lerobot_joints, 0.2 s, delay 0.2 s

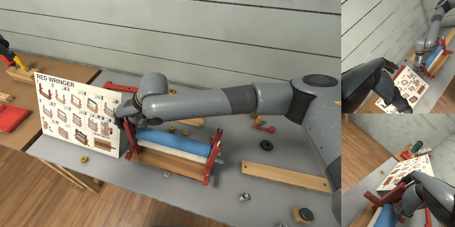R joints 74 34 -82 109 64 -46 21, 467 146 197, 0 -1 -100, 27 96 -1, 35, tips 17 22 123, 26 73 125, 6 73 124, -15 74 121. L joints 3 77 53 128 113 -104 8, 369 350 524, 1 -1 -100, -82 57 -1, 96, tips 17 13 122, 29 -106 123, 6 -107 125, -18 -107 121. Torso joints 698. Base. Head 0 50. Camera 126 1 688, 64 0 -77, 0 -100 0
{"right_j1.pos": 74.4, "right_j2.pos": 34.4, "right_j3.pos": -82.2, "right_j4.pos": 108.9, "right_j5.pos": 64.2, "right_j6.pos": -45.6, "right_j7.pos": 21.5, "right_grip.pos": 36, "right_thumb_x.pos": 17.0, "right_thumb_y.pos": 22.2, "right_thumb_z.pos": 122.8, "right_index_x.pos": 25.9, "right_index_y.pos": 73.4, "right_index_z.pos": 124.9, "right_middle_x.pos": 5.6, "right_middle_y.pos": 73.3, "right_middle_z.pos": 124.5, "right_ring_x.pos": -15.0, "right_ring_y.pos": 74.2, "right_ring_z.pos": 121.4, "left_j1.pos": 2.9, "left_j2.pos": 76.6, "left_j3.pos": 53.2, "left_j4.pos": 128.2, "left_j5.pos": 112.6, "left_j6.pos": -104.0, "left_j7.pos": 8.1, "left_grip.pos": 100, "left_thumb_x.pos": 16.9, "left_thumb_y.pos": 12.7, "left_thumb_z.pos": 122.0, "left_index_x.pos": 29.1, "left_index_y.pos": -106.0, "left_index_z.pos": 123.5, "left_middle_x.pos": 5.6, "left_middle_y.pos": -106.9, "left_middle_z.pos": 124.6, "left_ring_x.pos": -18.0, "left_ring_y.pos": -107.0, "left_ring_z.pos": 121.0, "t1.pos": 697.8, "forward.pos": 0.0, "left.pos": 0.0, "turn_left.pos": 0.0, "pan.pos": -0.1, "tilt.pos": 50.5}

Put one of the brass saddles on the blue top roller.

{"right_j1.pos": 73.9, "right_j2.pos": 34.6, "right_j3.pos": -82.5, "right_j4.pos": 108.9, "right_j5.pos": 63.9, "right_j6.pos": -45.3, "right_j7.pos": 21.4, "right_grip.pos": 47, "right_thumb_x.pos": 17.0, "right_thumb_y.pos": 11.8, "right_thumb_z.pos": 123.7, "right_index_x.pos": 26.3, "right_index_y.pos": 73.7, "right_index_z.pos": 124.9, "right_middle_x.pos": 5.6, "right_middle_y.pos": 74.0, "right_middle_z.pos": 124.4, "right_ring_x.pos": -15.3, "right_ring_y.pos": 73.8, "right_ring_z.pos": 121.4, "left_j1.pos": 3.0, "left_j2.pos": 76.8, "left_j3.pos": 53.0, "left_j4.pos": 128.1, "left_j5.pos": 112.6, "left_j6.pos": -103.8, "left_j7.pos": 8.2, "left_grip.pos": 100, "left_thumb_x.pos": 16.9, "left_thumb_y.pos": 12.6, "left_thumb_z.pos": 122.0, "left_index_x.pos": 29.1, "left_index_y.pos": -106.0, "left_index_z.pos": 123.5, "left_middle_x.pos": 5.6, "left_middle_y.pos": -106.9, "left_middle_z.pos": 124.6, "left_ring_x.pos": -18.0, "left_ring_y.pos": -107.0, "left_ring_z.pos": 121.0, "t1.pos": 697.5, "forward.pos": -0.1, "left.pos": 0.0, "turn_left.pos": 0.0, "pan.pos": -0.1, "tilt.pos": 50.5}
